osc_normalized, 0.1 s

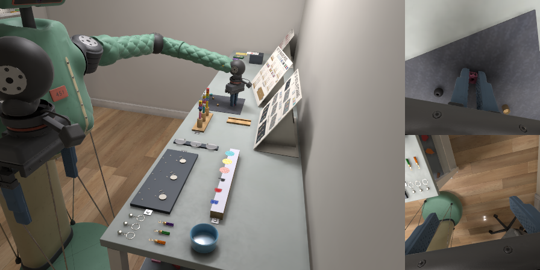R 508 -537 1192, 0 0 -100, 0 -100 0, 110. L 679 701 878, 0 0 -100, -57 -82 0, 12. Base. Camera 834 -859 1526, -18 86 -48, 97 23 4

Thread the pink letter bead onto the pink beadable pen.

[0.000, 0.000, 0.000, 0.000, 0.000, 0.000, -1.00, -0.003, -0.017, 0.059, 0.000, 0.000, 0.000, 0.83, 0.000, 0.000, 0.000]
